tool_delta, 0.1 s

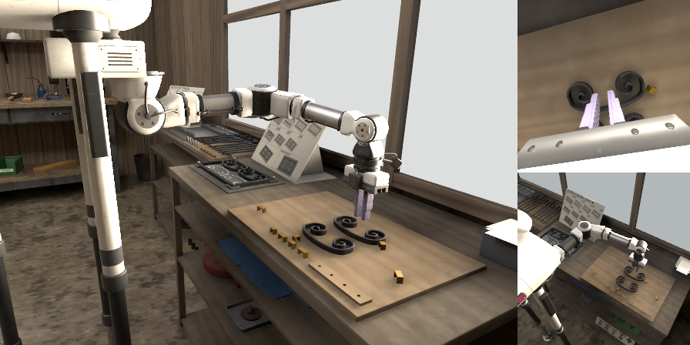R 273 373 900, 0 100 0, 48 0 -88, 16. Base. Camera 434, 0 28 96, 100 -1 0

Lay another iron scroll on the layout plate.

R500501503500500500500 B500500500
